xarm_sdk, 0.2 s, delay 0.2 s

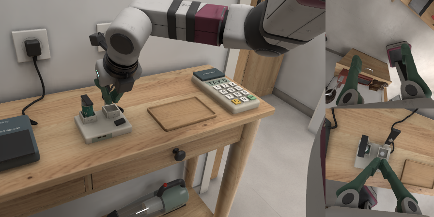R 406 -504 97, 33 -33 -88, -71 -70 0, 0. L 562 212 103, 0 0 -100, 0 -100 0, 100. Camera 156 29 454, 19 -81 -55, -96 -27 7
right.set_servo_cartesian([406.2, -504.1, 97.2, 180.0, -28.1, -45.2])
right.set_gripper_position(0)
left.set_servo_cartesian([561.8, 212.0, 102.7, -180.0, 0.1, -0.1])
left.set_gripper_position(850)

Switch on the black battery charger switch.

right.set_servo_cartesian([379.9, -520.1, 58.9, 180.0, -28.0, -45.2])
right.set_gripper_position(4)
left.set_servo_cartesian([562.0, 211.7, 102.7, -179.9, 0.0, -0.1])
